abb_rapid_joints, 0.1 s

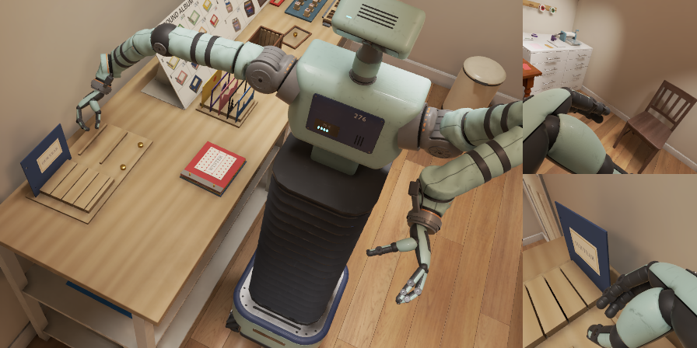R joints 6 91 -97 48 46 71 103, 177 -741 118, 51 53 -68, 57 -80 -19, 17, tips 13 24 104, 20 54 105, 5 54 105. L joints -20 145 32 126 -144 47 -8, 497 205 498, 68 -58 -44, -62 -78 9, 81, tips 13 10 103, 18 -89 104, 3 -89 105. Torso joints 341. Base. Camera 1058 99 1322, -62 -18 -76, -41 90 11
T_ROB_R: MoveAbsJ [5.8,91.3,-97.1,48.4,46.3,70.7,102.7], vmax, fine, tool0;
T_ROB_R: g_MoveTo 17.2;
T_ROB_R: Set_thumb [12.9,24.4,104.3];
T_ROB_R: Set_index [20.0,54.2,105.3];
T_ROB_R: Set_middle [5.4,54.4,105.3];
T_ROB_L: MoveAbsJ [-19.9,144.8,32.1,126.1,-144.4,47.5,-7.7], vmax, fine, tool0;
T_ROB_L: g_MoveTo 80.6;
T_ROB_L: Set_thumb [12.7,10.3,103.3];
T_ROB_L: Set_index [17.8,-89.0,104.3];
T_ROB_L: Set_middle [3.4,-89.5,105.3];
Set_torso [340.6];
Set_base [0.0,0.0,0.0];

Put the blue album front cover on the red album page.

T_ROB_R: MoveAbsJ [0.9,87.4,-92.1,48.1,64.4,69.7,101.0], vmax, fine, tool0;
T_ROB_R: g_MoveTo 16.8;
T_ROB_R: Set_thumb [12.9,24.7,104.5];
T_ROB_R: Set_index [20.0,54.0,105.1];
T_ROB_R: Set_middle [5.4,53.6,104.5];
T_ROB_L: MoveAbsJ [-20.0,144.8,32.1,126.1,-144.5,47.5,-7.7], vmax, fine, tool0;
Set_base [-0.1,0.0,0.0];
